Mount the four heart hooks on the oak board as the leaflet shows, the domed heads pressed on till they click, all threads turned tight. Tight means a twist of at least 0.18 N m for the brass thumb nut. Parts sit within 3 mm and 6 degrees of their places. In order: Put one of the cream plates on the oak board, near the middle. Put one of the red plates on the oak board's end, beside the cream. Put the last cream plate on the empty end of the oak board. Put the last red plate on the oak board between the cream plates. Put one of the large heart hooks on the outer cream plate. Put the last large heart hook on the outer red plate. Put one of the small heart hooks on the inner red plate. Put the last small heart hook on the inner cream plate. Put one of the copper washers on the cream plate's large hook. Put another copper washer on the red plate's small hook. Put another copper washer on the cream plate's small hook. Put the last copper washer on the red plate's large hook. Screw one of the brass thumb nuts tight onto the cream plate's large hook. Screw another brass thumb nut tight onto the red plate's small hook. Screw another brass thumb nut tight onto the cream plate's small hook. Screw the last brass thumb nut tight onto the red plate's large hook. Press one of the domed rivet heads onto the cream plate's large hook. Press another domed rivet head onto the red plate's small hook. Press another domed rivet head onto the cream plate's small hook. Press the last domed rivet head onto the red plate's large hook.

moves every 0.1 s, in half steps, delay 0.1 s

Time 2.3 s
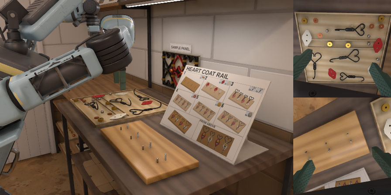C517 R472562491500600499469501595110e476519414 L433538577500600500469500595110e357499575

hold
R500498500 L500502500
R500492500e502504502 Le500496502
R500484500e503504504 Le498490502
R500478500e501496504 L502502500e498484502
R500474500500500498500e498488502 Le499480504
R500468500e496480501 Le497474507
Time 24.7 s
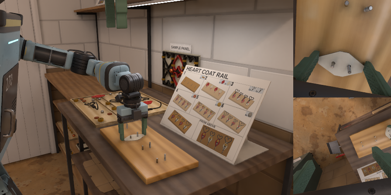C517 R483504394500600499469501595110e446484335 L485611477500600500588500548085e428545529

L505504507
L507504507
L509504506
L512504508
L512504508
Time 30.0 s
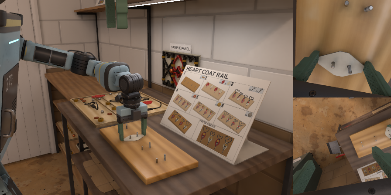C517 R483504394500600500469500595110e446484335 L484611477500600499588500548085e428545529

L498506511
L498506513
L499508514
L499508516
L499508516
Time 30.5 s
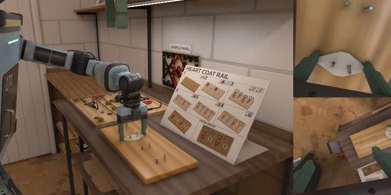C517 R483504394500600500469500595110e446484335 L484611477500600499588500548085e428545529

L501508516
L502504514
L502502510
L501500504
L500502502
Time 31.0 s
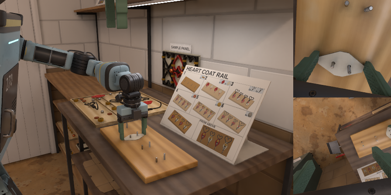C517 R483504394500600499469500595110e447484335 L484611478499600500588501548085e428545530

L500504500
L500506500
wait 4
L502506500
hold
L504506499
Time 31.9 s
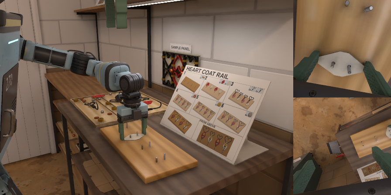C517 R483504394500600499469501595110e447484335 L484611478499600501587500549085e428545529

L506506499
L508504499
L510504498
hold
L504502499
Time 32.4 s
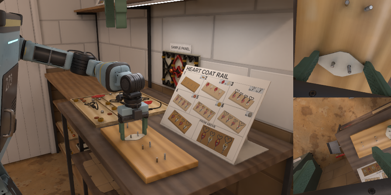C517 R483504394500600499469501595110e447484335 L485611478499600501588501548085e428545528

L500498500498502498500
L498498498
L498500498
L498504500
L498506500
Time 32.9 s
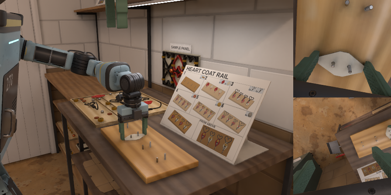C517 R483504394500600499469501595110e447484335 L485611478500600500588500548085e428545529

L498506500
L498508500
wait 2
L500506500
hold
L498506498
L499506496
L499504494
L497504494
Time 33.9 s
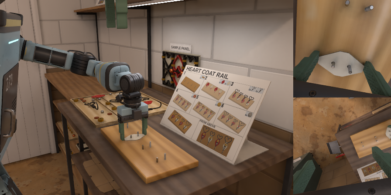C517 R483504394500600499469501595110e447484335 L485611478500600500588500548085e428545529

L497504492
L494504489
L492504489
L490506492
L493506495500502500500
L495504495
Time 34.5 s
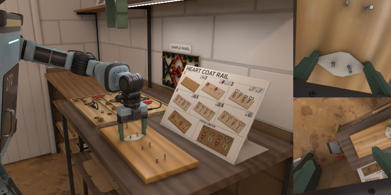C517 R483504394500600499469501595110e447484335 L484611477500600500588500548085e428545529

L495506497500506502500
L494506499
L492506499500498500500
L494504499500494500500
L494506499
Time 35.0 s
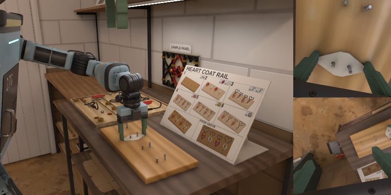C517 R484504394500600499469500595110e446484335 L484611478500600500588500547085e428545529

L494506499500502502500
L494506501500506502500
L494506501500506502500
L496506501500500502500
L494506501500494502500
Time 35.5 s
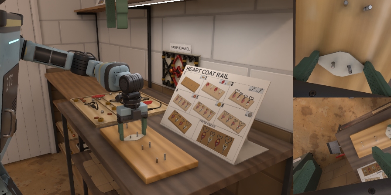C517 R484504394500600499469500595110e446484335 L484611478500600500589500546085e428546529

L494506503
hold
hold
L500500500500500500500
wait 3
L500500500500500500510
